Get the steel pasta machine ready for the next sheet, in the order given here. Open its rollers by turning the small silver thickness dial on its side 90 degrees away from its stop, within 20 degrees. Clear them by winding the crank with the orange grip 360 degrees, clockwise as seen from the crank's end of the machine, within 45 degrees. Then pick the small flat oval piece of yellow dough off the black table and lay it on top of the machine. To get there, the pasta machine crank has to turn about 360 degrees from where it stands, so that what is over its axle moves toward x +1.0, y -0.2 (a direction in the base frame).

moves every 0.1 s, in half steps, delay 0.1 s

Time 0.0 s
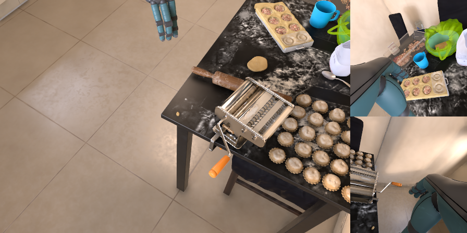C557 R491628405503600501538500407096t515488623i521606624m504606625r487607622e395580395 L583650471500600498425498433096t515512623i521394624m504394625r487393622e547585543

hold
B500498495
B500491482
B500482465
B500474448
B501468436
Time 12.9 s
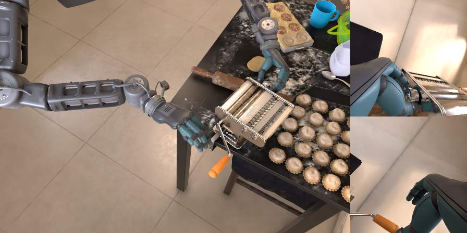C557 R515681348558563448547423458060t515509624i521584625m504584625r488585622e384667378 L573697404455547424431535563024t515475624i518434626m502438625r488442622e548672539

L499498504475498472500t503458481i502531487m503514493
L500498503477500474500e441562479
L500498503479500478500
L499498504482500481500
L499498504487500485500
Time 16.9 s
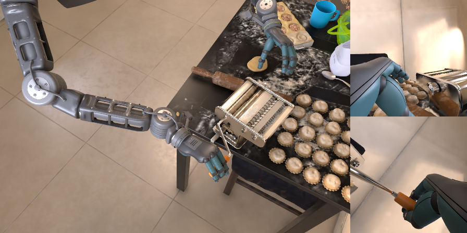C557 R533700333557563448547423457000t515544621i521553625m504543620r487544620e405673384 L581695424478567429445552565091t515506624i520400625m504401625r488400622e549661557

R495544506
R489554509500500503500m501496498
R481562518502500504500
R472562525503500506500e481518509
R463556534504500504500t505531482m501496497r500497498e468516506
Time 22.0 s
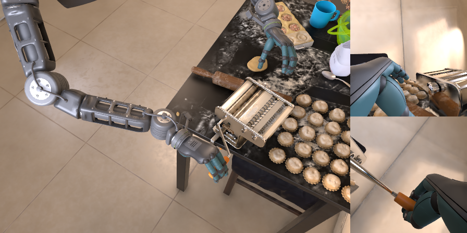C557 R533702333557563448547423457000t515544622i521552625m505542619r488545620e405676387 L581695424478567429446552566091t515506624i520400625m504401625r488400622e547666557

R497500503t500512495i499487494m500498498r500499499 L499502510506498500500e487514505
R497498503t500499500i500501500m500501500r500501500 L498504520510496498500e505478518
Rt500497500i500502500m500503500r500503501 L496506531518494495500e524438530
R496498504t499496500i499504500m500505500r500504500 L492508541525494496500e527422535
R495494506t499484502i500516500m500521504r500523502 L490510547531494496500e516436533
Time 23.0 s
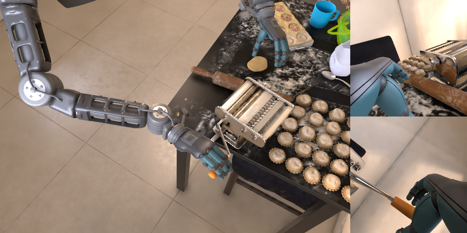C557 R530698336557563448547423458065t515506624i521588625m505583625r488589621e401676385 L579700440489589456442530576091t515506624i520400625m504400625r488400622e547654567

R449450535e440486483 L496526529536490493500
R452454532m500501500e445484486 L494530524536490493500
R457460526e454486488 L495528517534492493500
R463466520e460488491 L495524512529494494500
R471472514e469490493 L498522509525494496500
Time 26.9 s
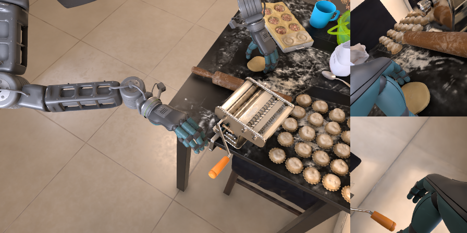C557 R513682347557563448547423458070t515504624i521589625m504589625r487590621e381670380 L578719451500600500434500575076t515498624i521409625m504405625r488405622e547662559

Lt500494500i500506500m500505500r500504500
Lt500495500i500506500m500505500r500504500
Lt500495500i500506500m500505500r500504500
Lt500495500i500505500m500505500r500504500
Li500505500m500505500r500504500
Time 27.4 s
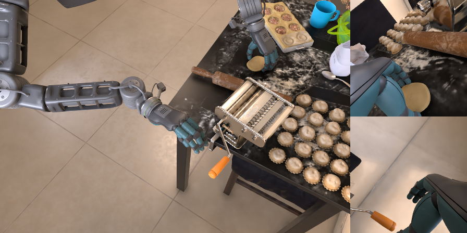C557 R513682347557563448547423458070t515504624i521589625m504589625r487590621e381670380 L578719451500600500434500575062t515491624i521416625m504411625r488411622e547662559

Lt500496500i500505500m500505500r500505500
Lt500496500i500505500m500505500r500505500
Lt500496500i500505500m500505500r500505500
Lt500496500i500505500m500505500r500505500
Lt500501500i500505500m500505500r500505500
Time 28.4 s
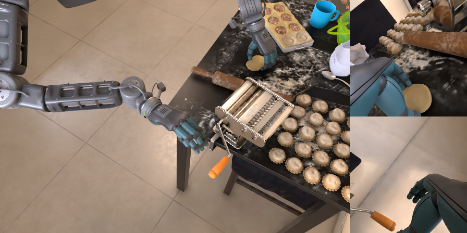C557 R513682347557563448547423458070t515504624i521589625m504589625r487590621e381670380 L578718451500600500434500575052t515489624i521423625m504422626r488425622e547662559

Lm500506500r500506500
Lm500506499r500506500
Lm500506499r500506500
Lm500506499r500506499
Lm500506500r500507499
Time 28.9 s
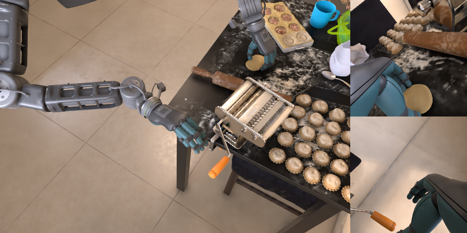C557 R513682347557563448547423458070t515504624i521589625m504589625r487590621e381670380 L578718451500600500434500575049t515490624i521422625m504428626r488434622e547662559

Lm500505500r500506499
Lm500506500r500506500
Lm500506499r500505500
Lm500507499r500506500
Lm500507499r500506499
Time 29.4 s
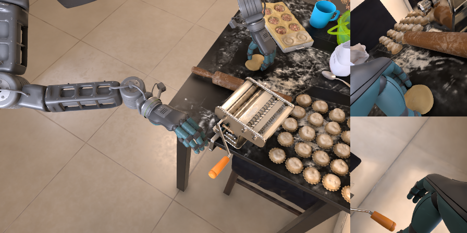C557 R513682347557563448547423458070t515504624i521589625m504589625r487590621e381670380 L578718451500600500434500575047t515490624i521422625m504433626r487441622e547662559

Lr500507499
Lm500506499r500507499
Lm500506499
Lm500506500r501506500
Lm500506500
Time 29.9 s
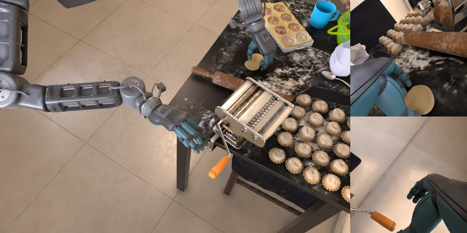C557 R513682347557563448547423458070t515504624i521589625m504589625r487590621e381670380 L578718451500600500434500575045t515491624i521422625m504439626r487447622e547662559

Lm500507499
Lm500508499r500503499
Lm501508499
Lm501508499
Lt500493500i500501500m501503498r500495500
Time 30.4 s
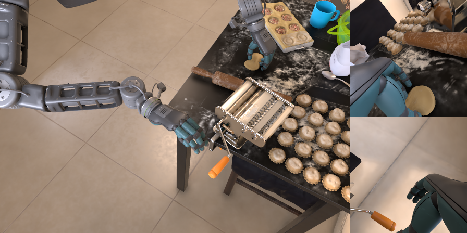C557 R513682347557563448547423458070t515504624i521589625m504589625r487590621e381670380 L578718451500600500434500575042t515491624i521422625m503445627r487452622e547662559

Lt500491500i500502500m500503498r500489499
Li500503500
L499504501t500492500m500504499r500494500
Li500502500m500505499r500499500
Lt500492500i500502500r500502500
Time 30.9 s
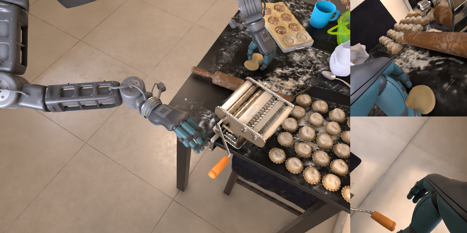C557 R513682347557563448547423458070t515504624i521589625m504589625r487590621e381670380 L578718451500600500434500575037t516488625i520425625m504446626r487442621e547662559

L499506501m500505499
Li500502499m501505498r500502500
Lt499492499m501506498r500502500
L499506501i500502500
hold
Lt499492499
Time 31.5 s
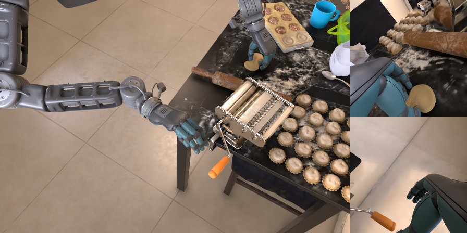C557 R513682347557563448547423458070t515504624i521589625m504589625r487590621e381670380 L578718451500600500434500575031t516484625i520428625m504449626r487445621e547662559

Li500502500m500505498r500501500
Lt500492499
hold
Lr500501500
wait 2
Lt499492500i500502500m501505499
hold
Lt499491499r500501500
Lt499490499i500503500m500504498r500502500
hold
Lr500502500
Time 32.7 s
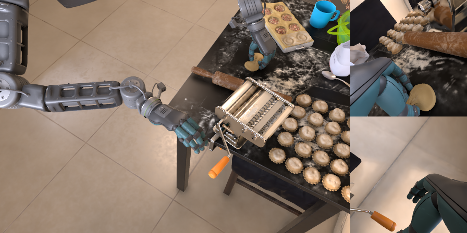C557 R513682347557563448547423458070t515504624i521589625m504589625r487590621e381670380 L578718451500600500434500575024t516481625i520432625m504451627r487447621e547662559

Lt500491498i500503499r500502500
Lt500490498
Lt500490498i500503499m501504498
hold
hold
L499498501m500504498
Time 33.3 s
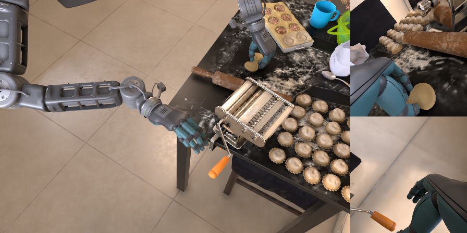C557 R513682347557563448547423458070t515504624i521589625m504589625r487590621e381670380 L578718451500600500434500575019t516477624i520434625m504452626r487450621e547662559

L499490499t499491499
L498470496
L499448489
L499426477i500503500r500501500
L497418468t499493499
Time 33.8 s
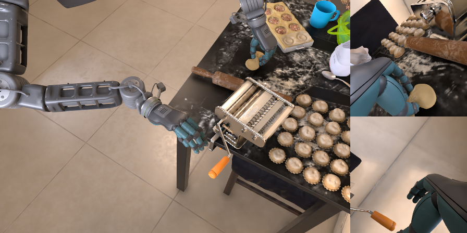C557 R512682347557563448547423458070t515504624i521589625m504589625r487590621e381670380 L577711450500600500434500575016t516475624i520435625m504451626r487450621e548661559

L496442475t499493498
Lt499492498i500503499r500502500
hold
hold
hold
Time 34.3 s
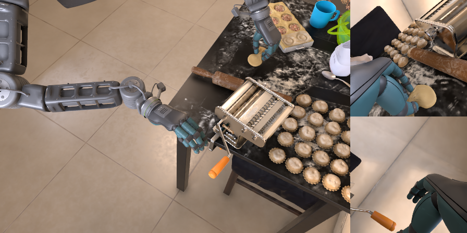C557 R512682347557563448547423458070t515504624i521589625m504589625r487590621e381670380 L577702446500600500434500575014t516473624i520437625m504452626r487452622e550661555

hold
L501500499
hold
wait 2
L498484493
L498466485
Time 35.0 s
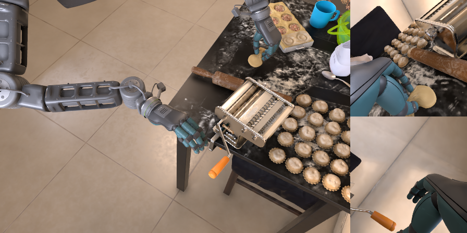C557 R513682347557563448547423458070t515504624i521589625m504589625r487590621e381670380 L577702446500600500434500575013t516472624i520437624m504452626r487453622e550661555

L497446470
L495434458
L491430438
L488432424
L486440412
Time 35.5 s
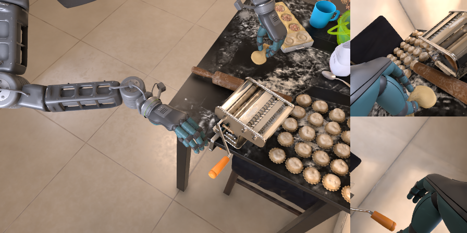C557 R513682347557563448547423458070t515504624i521589625m504589625r487590621e381670380 L576687435500600500434500575012t516472624i520437624m504452626r487453622e553663544

L485448406
L485460400
L485466397
L484474396
L485480395
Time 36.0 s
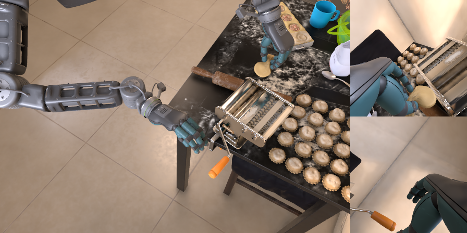C557 R513682347557563448547423458070t515504624i521589625m504589625r487590621e381670380 L572676410500600501434499575012t516472624i520437624m504452626r487453622e553664515

L485490395
L484498396
L484510402
L487520410
L489534428
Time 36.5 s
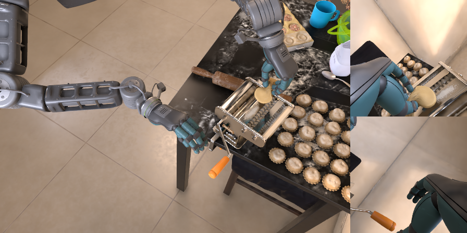C557 R513682347557563448547423458070t515504624i521589625m504589625r487590621e381670380 L569675384500600501434499575012t516471624i520437624m504452626r487453622e547658489

L493544451
L497548473
L499544489
L500530497
L500518500
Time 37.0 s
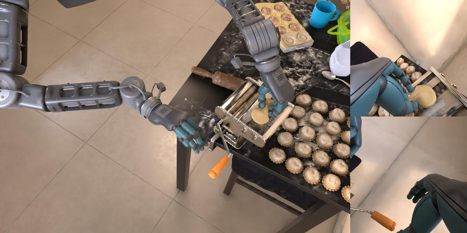C557 R513682347557563448547423458070t515504624i521589625m504589625r487590621e381670380 L567685375500600500434500575011t516471624i520437624m504452626r487453622e541659481

hold
L501504501
hold
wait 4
L499500501
hold
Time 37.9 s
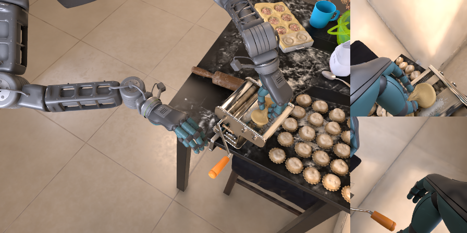C557 R512682347557563448547423458070t515504624i521589625m504589625r487590621e381670380 L567687375500600500434500575011t516471624i520437624m504452626r487453622e541660481

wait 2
L500498500t499498500i501499501m500500499r500496501
Lt499508501i501489502m499485502r499487502
L500496500t499519501i500479501m500467501r499467502
L500494500t499522501i500478500m500465500r499468500
L500486500m501477498r501479498
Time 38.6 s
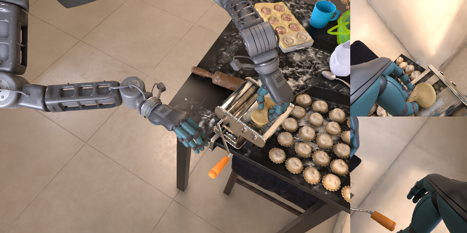C557 R512682347557563448547423458070t515504624i521589625m504589625r487590621e381670380 L567686375500600500434500575031t516478625i521427626m503437628r486438624e541660481

L500480500m501489498r502489498e507488501
L497470503494500497500r501493499
L496462507488500489500
L494456513481500483500
L493454520475498477500
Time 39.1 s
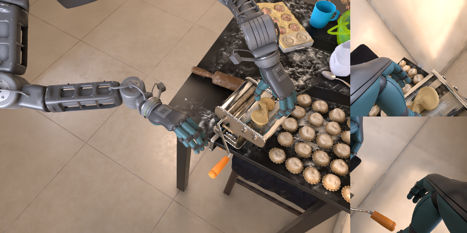C557 R513682347557563448547423458070t515504624i521589625m504589625r487590621e381671380 L567681375502600498434503575066t515494625i521413625m504413625r487413622e543659483

L490456526470498476500
L487458529469500475500
L486462533472500474500
L483464536472500474500
L484470539473500476500
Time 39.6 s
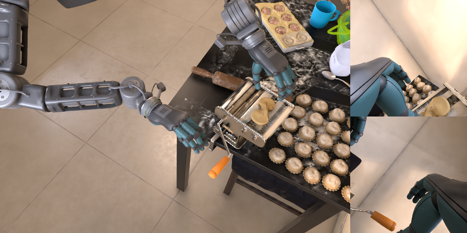C557 R513682347557563448547423458070t515504624i521589625m504589625r487590621e381670380 L565669381525593473438537569066t515494625i521413625m504413625r487412622e547665496

L484474539473500479500e510518560
L485480538476500481500
L486484533482500484500
L489490527485500487500
L491490522488500489500
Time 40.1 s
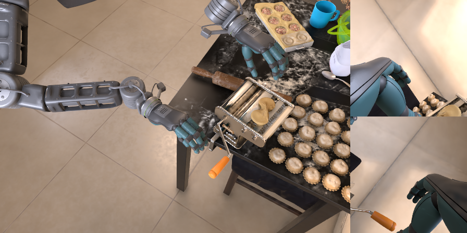C557 R513682347557563448547423458070t515504624i521589625m504589625r487590621e381670380 L561662390541579454448561559066t515494625i521413625m504413625r487412622e549670510

L496496513
L499498504
hold
hold
hold
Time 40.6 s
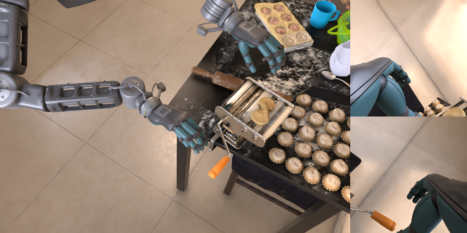C557 R513682347557563448547423458070t515504624i521589625m504589625r487590621e381670380 L560661393544574450451567556066t515494625i521413625m504413625r487412622e549671514

hold
hold
hold
hold
hold
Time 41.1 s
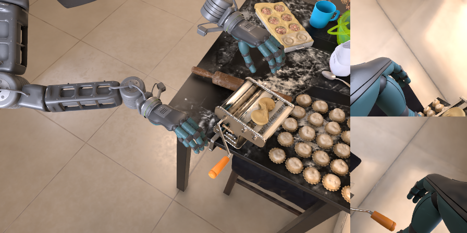C557 R513682347557563448547423458070t515504624i521589625m504589625r487590621e381670380 L560661392544574450451567556066t515494625i521413625m504413625r487412622e549671514

hold
hold
hold
hold
hold
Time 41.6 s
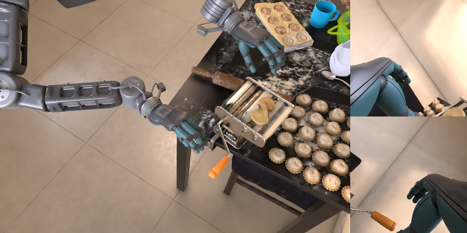C557 R513682347557563448547423458070t515504624i521589625m504589625r487590621e381670380 L560661392544574450451567556066t515494625i521413625m504413625r487412622e549671514

done
